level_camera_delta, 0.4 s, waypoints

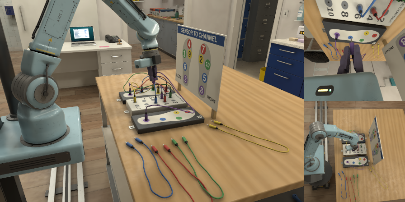R 10 307 931, 14 97 -17, 77 0 63, 10. Base. Camera 480, 0 41 91, 100 0 0

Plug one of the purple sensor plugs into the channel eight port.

R465537530482477482490
